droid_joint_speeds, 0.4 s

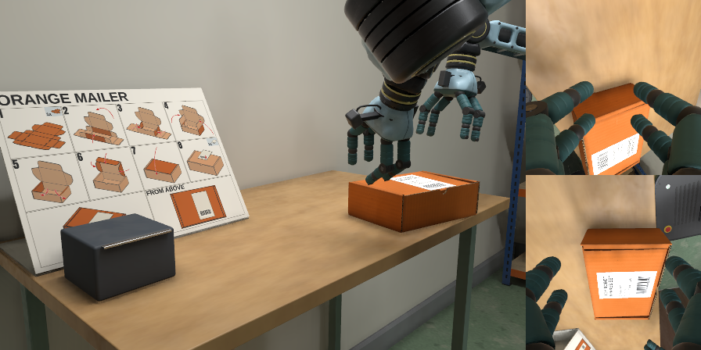R joints 35 49 -44 117 65 -93 -116, 425 -174 946, 5 20 -98, -97 23 0, 98, tips 19 -57 131, 19 57 131, -19 57 131, -19 -57 131. L joints 35 55 -66 129 31 -69 -124, 425 127 910, 46 -21 -86, 84 -20 50, 37, tips 19 26 131, 19 -26 131, -19 -27 131, -19 26 131. Torso joints 766. Base. Camera -28 841 1057, 70 -69 -19, -70 -71 -1

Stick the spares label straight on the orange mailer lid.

[0.00, 0.00, 0.00, 0.00, 0.00, 0.00, 0.00, 0.13, 0.000, 0.000, 0.000, 0.000, 0.000, 0.000, 0.000, 0.000, 0.000, 0.000, 0.000, 0.000, 0.00, 0.01, 0.00, 0.02, 0.00, 0.00, 0.01, 0.67, 0.000, 0.000, 0.000, 0.000, 0.000, 0.000, 0.000, 0.000, 0.000, 0.000, 0.000, 0.000, 0.000, 0.000, 0.000, 0.000]
